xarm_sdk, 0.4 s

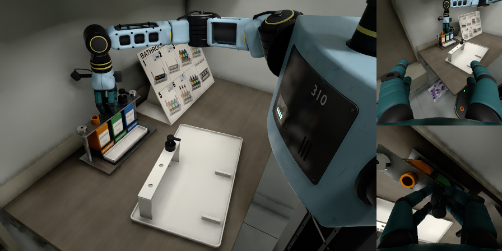R 523 -383 1017, 0 0 -100, 6 -100 0, 20, tips 19 -18 131, 19 18 131, -19 18 131, -19 -19 131. L 326 283 1178, 37 -85 -37, -93 -37 -8, 112, tips 19 66 131, 19 -66 131, -19 -66 131, -19 66 131. Base. Camera 337 321 1506, -9 -77 -63, -100 7 5
right.set_servo_cartesian([522.7, -383.3, 1017.4, -180.0, 0.0, 3.6])
right.set_gripper_position(154)
right.move_thumb(18.7, -18.3, 131.4)
right.move_index(18.6, 18.2, 131.2)
right.move_middle(-18.6, 18.4, 131.1)
right.move_ring(-18.6, -18.5, 131.3)
left.set_servo_cartesian([325.7, 283.0, 1177.6, -168.0, -68.0, -79.2])
left.set_gripper_position(850)
left.move_thumb(18.6, 66.1, 131.0)
left.move_index(18.6, -66.1, 131.0)
left.move_middle(-18.6, -66.1, 131.0)
left.move_ring(-18.6, 66.1, 131.0)
base.move(0.0, 0.0, 0.0)

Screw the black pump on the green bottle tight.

right.set_servo_cartesian([522.9, -383.0, 1065.3, -180.3, 0.3, 8.1])
right.set_gripper_position(205)
right.move_thumb(18.7, -21.5, 131.3)
right.move_index(18.6, 21.8, 131.1)
right.move_middle(-18.6, 21.1, 131.1)
right.move_ring(-18.6, -21.2, 131.2)
left.set_servo_cartesian([325.8, 283.1, 1177.5, -168.3, -68.0, -79.0])
base.move(0.2, 0.1, 0.0)
